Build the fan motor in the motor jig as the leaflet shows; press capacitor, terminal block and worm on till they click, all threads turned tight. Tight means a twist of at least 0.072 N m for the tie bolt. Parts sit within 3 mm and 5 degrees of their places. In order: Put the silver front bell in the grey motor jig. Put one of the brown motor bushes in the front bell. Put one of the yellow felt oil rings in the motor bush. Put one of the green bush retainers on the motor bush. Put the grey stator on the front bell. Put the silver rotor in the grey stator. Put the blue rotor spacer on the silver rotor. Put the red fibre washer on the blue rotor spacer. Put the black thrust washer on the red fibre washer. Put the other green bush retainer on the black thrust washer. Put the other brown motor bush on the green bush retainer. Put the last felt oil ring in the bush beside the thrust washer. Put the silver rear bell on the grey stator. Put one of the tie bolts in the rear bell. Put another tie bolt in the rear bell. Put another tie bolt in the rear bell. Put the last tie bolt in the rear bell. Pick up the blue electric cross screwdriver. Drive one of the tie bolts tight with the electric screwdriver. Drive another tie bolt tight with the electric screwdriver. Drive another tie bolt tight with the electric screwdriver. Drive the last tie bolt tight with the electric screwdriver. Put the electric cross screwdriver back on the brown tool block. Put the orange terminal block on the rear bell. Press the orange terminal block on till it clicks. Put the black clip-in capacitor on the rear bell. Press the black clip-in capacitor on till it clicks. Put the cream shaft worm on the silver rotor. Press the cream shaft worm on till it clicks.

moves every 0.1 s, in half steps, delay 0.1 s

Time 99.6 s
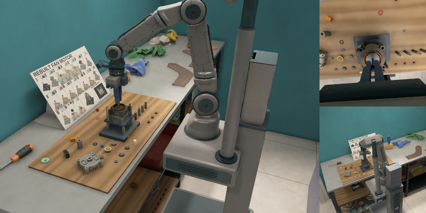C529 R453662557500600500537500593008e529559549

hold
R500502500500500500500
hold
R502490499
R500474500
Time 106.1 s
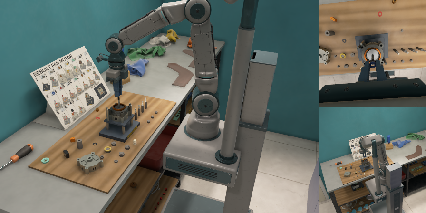C529 R454655557500600500537500593014e532558549

R500536500
R500540500
R500542500
R500542500
R500534500
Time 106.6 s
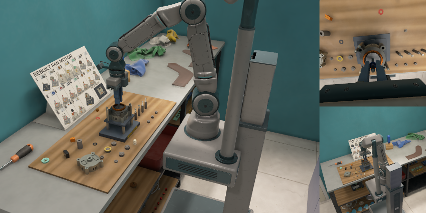C529 R454664557500600500537500593014e528559550

R500524500
hold
hold
R500500500
hold
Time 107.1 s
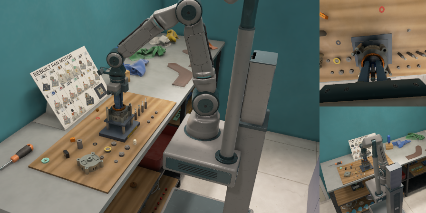C529 R454670557500600500537500593014e525560550

hold
R500500500500500500510
R500500500500500500505
hold
hold
R500490500
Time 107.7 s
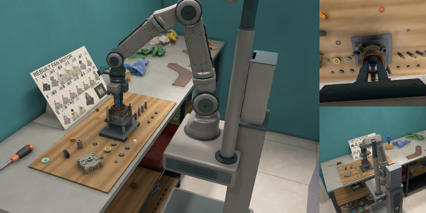C529 R454670557500600500537500593019e525560550

R501472502
R500450500
R500432500
R493430504
R487438513
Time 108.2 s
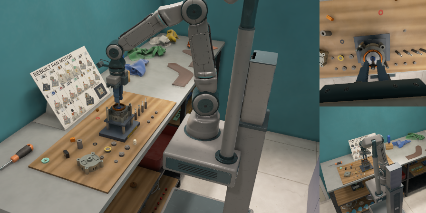C529 R454659557500600500537500593019e530559549

R472468525
R459506534
R453544539499500498503
R449568541
R452580542
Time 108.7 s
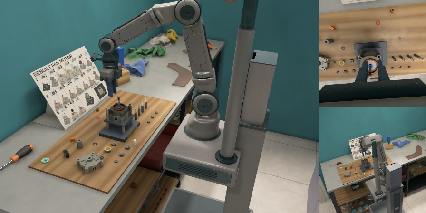C529 R445658564501600500537500593022e524560551

R452586542501500502500
R450588543501500502505
R451588545e416544520
R448588544
R449588541
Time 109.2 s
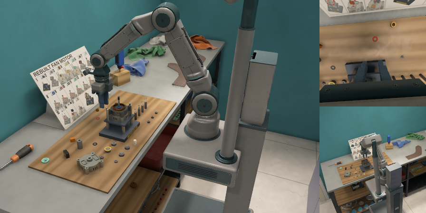C529 R433680575501600500537500593027e503569557

R454580538
R464564531
R477540521
R489518510
hold
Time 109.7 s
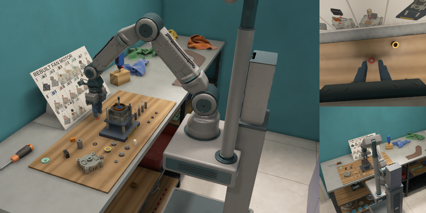C529 R423696582500600500537500593027e488580562

hold
hold
R498512496
R499524494
R499526494
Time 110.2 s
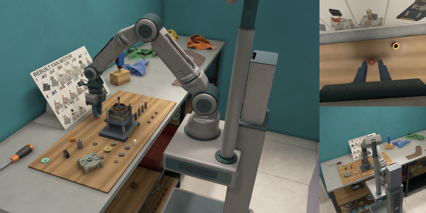C529 R423697582500600500537500593027e487581562

R501516497
hold
R500502500
R500502500500500500497
hold
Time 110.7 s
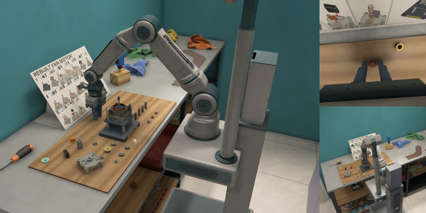C529 R423700581500600500537500593027e485582563

R500502500500500500497
hold
R500502500500500500497
hold
R500502500500500500497
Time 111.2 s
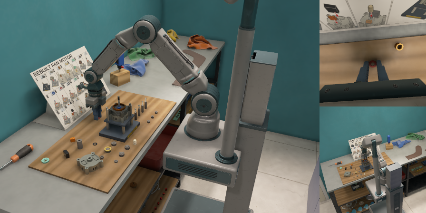C529 R423700581500600500537500593019e485582562

hold
hold
hold
R504478496
R511452490500500500496
R525428479500500500509
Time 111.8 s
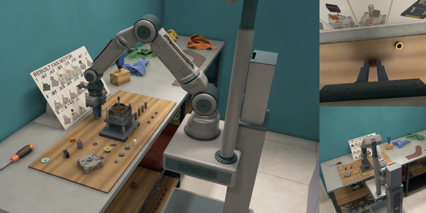C529 R423698581500600500537500593018e486582562

R538420470
R547414463
R551412459
R551412459
R551412459
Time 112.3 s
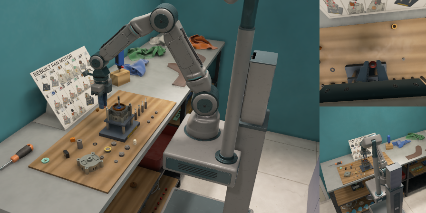C529 R434677573499600500537500593018e502569556

R551412459
R551414459
R552416456
R552420456
R547436461
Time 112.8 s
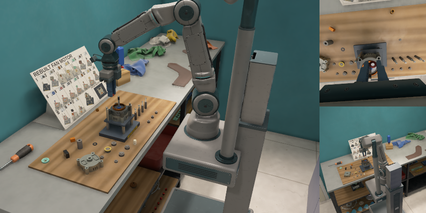C529 R447655562500600500537500593018e524560551

R540456469
R522480482
R508492494
hold
hold
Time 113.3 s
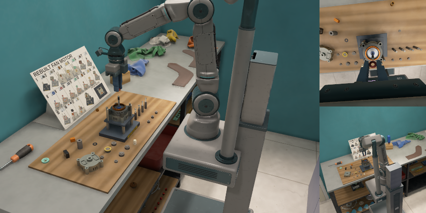C529 R454648557500600500537500593018e535558549

R500500500
R500510500
R500528500
R500538500
R500536500
R500528500
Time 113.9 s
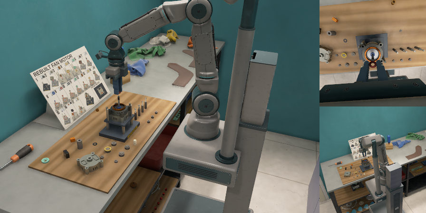C529 R453653557500600500537500593018e533558549

R501526502
R500528500
R500534500
R500538500
R500540500
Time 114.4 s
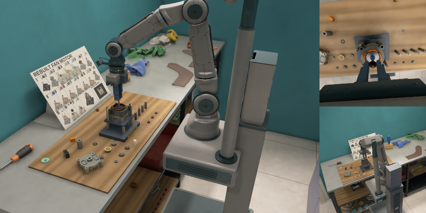C529 R453660557500600500537500593018e530559549

R500534500
R500526500
R500516500
hold
hold
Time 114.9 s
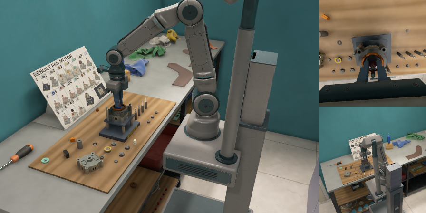C529 R453667557500600500537500593018e526559549

hold
R500500500500500500510
R500500500500500500505
hold
hold
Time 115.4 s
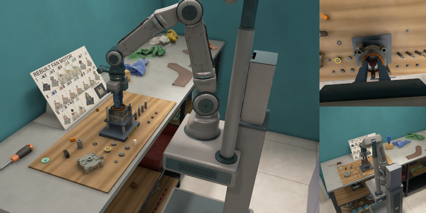C529 R453668557500600500537500593023e526560549

R500496500
R500480500
R500458500
R499436498
R494428492
R479444475
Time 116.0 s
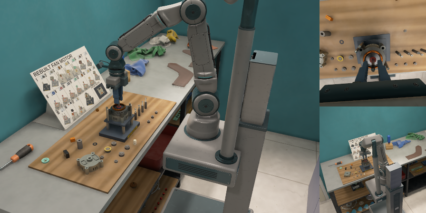C529 R453660557500600500537500593023e530559549

R462472456
R451514442
R446546437500500500503
R448574441
R454588447
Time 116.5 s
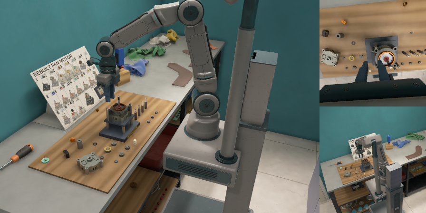C529 R444657546500600500537500593026e523560547

R461600453
R466606459
R468608462
R469604464
R473588469
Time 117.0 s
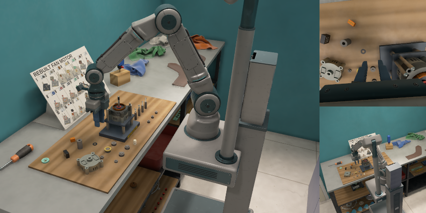C529 R434681534500600500537500593026e503569544

R480568474
R489538487
hold
hold
R502498499
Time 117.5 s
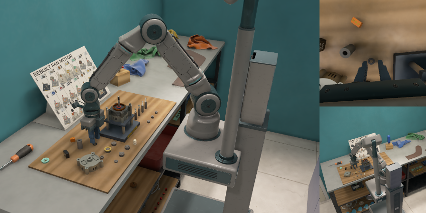C529 R430696529500600500537500593026e492576541

hold
R499506498
R497520495
R496526493
R498522496
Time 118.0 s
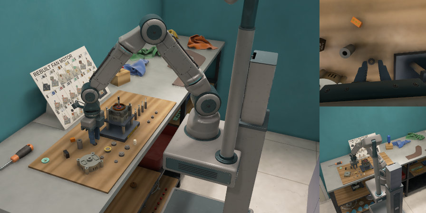C529 R430697528500600500537500593026e491576540

R500510500
hold
hold
R500502500500500500497
hold
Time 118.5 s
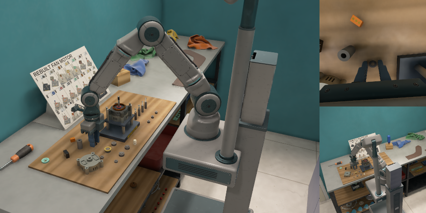C529 R429700528500600500537500593026e489578540

R500502500499500498497
hold
R500502500500500500497
hold
hold
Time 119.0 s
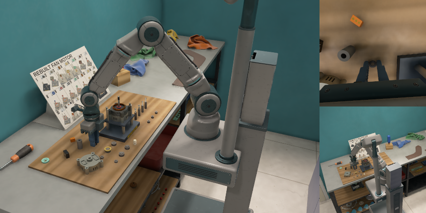C529 R429700528500600500537500593020e489578540

R502502499500500500496
R502502499500500500509
hold
hold
R501502502
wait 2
R504478503
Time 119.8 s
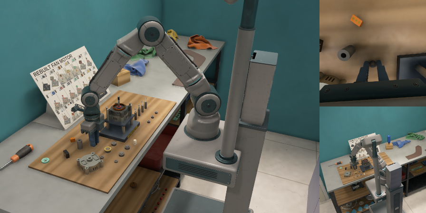C529 R430700528499600500537500593020e489578540

R507450510
R517422521
R527412531
R532406538
R534404541499500498500
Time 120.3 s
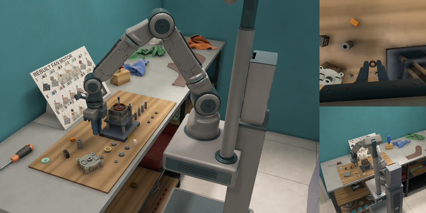C529 R433685532499600500537500593020e499571543

R534404541
R535406543
R538410546
R544416552
R547422559
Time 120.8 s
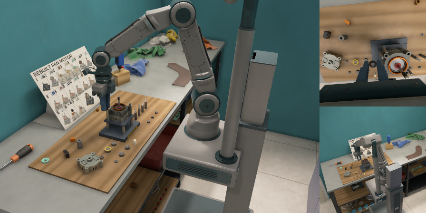C529 R443661543500600500537500593020e518562547

R550432560
R545450554
R537468542
R519484524
R507494510
